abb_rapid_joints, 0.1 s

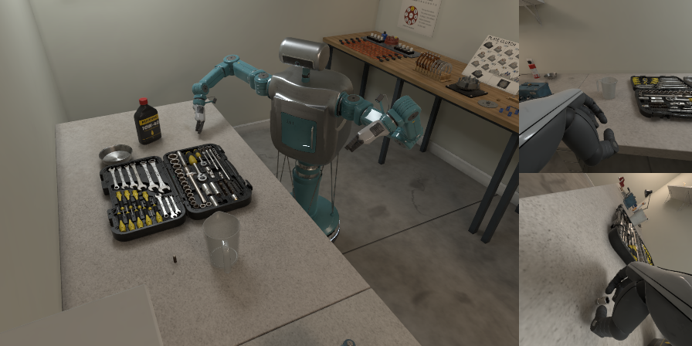R joints 95 116 -92 122 107 -43 -52, 374 -475 861, 17 -17 -97, 72 70 1, 14, tips 17 26 107, 17 67 108, 6 43 74. L joints 93 70 -34 82 107 -91 25, 519 390 1139, -5 -61 -79, -100 9 0, 5, tips 18 -32 107, 18 -61 108, 6 -44 74. Torso joints 192. Base. Camera 1624 753 1807, -68 -46 -57, -56 83 1
T_ROB_R: MoveAbsJ [94.5,115.8,-91.6,121.6,107.0,-43.4,-52.5], vmax, fine, tool0;
T_ROB_R: g_MoveTo 13.8;
T_ROB_R: Set_thumb [16.7,26.4,106.6];
T_ROB_R: Set_index [17.4,67.4,107.6];
T_ROB_R: Set_middle [6.0,43.0,73.9];
T_ROB_L: MoveAbsJ [93.3,70.1,-33.7,82.1,106.6,-91.5,25.3], vmax, fine, tool0;
T_ROB_L: g_MoveTo 5.2;
T_ROB_L: Set_thumb [18.0,-32.3,106.9];
T_ROB_L: Set_index [18.1,-61.4,108.0];
T_ROB_L: Set_middle [6.5,-43.7,74.2];
Set_torso [191.6];
Set_base [0.0,0.0,0.0];

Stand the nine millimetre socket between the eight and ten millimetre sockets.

T_ROB_R: MoveAbsJ [94.4,115.6,-91.5,121.5,106.4,-43.0,-52.3], vmax, fine, tool0;
T_ROB_R: g_MoveTo 9.5;
T_ROB_R: Set_thumb [17.7,30.4,106.6];
T_ROB_R: Set_index [17.4,63.4,107.6];
T_ROB_R: Set_middle [6.0,43.1,74.0];
T_ROB_L: MoveAbsJ [93.3,70.1,-33.7,82.0,106.5,-91.5,25.3], vmax, fine, tool0;
T_ROB_L: g_MoveTo 5.1;
T_ROB_L: Set_thumb [17.9,-32.2,106.9];
T_ROB_L: Set_index [18.5,-60.6,108.1];
T_ROB_L: Set_middle [6.5,-43.8,74.4];
Set_base [0.0,-0.1,0.0];
